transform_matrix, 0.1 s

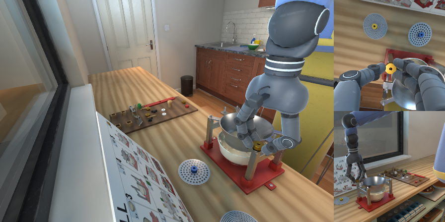R 684 120 176, 0 0 -100, -3 -100 0, 15, tips 0 -19 176, 15 18 177, -15 19 177. Base. Camera 1030 261 455, -44 -75 -49, -84 54 -6
matrix: 1.000 -0.027 -0.001 0.684 -0.027 -1.000 -0.002 0.120 -0.001 0.002 -1.000 0.176; gripper: 0.015; thumb: 0.000 -0.019 0.176; index: 0.015 0.018 0.177; middle: -0.015 0.019 0.177
base: 0.000 0.000 0.000

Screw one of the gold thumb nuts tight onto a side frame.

matrix: 0.887 -0.462 -0.003 0.687 -0.462 -0.887 0.001 0.119 -0.003 0.001 -1.000 0.175; gripper: 0.000; thumb: 0.000 -0.010 0.173; index: 0.015 0.011 0.174; middle: -0.015 0.011 0.175
